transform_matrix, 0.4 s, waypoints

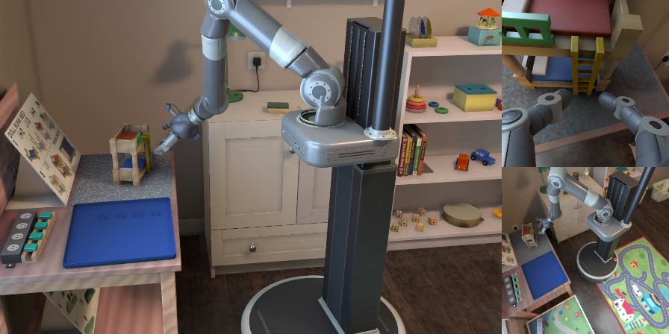R 505 -402 100, 66 -31 -68, -40 -91 3, 35, tips 0 -30 176, 30 123 159, 0 28 178, -30 123 158. Base. Camera 736 1561 933, -25 -87 -42, -96 28 1
matrix: 0.634 -0.403 0.660 0.505 -0.256 -0.915 -0.313 -0.402 0.730 0.030 -0.683 0.100; gripper: 0.035; thumb: 0.000 -0.030 0.176; index: 0.030 0.123 0.159; middle: 0.000 0.028 0.178; ring: -0.030 0.123 0.158
base: 0.000 0.000 0.000

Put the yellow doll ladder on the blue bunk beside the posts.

matrix: 0.634 -0.403 0.660 0.487 -0.256 -0.915 -0.313 -0.395 0.730 0.030 -0.683 0.163; gripper: 0.085; thumb: 0.000 -0.055 0.176; index: 0.030 0.125 0.157; middle: 0.000 0.053 0.178; ring: -0.030 0.124 0.157
